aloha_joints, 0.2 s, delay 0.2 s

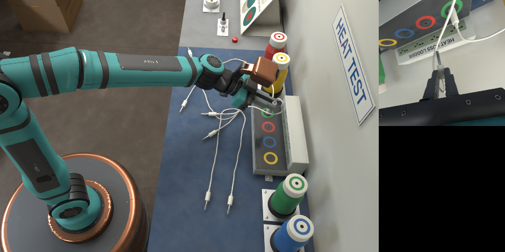R joints -32 -1 115 -84 35 105, 738 273 165, 92 -10 -39, 14 99 8, 12. Camera 581 -338 906, -9 55 -83, 99 15 -1
[-0.559, -0.018, 2.006, -1.470, 0.609, 1.828, 0.11]

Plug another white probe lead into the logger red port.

[-0.544, 0.030, 2.066, -1.619, 0.595, 1.925, 0.00]
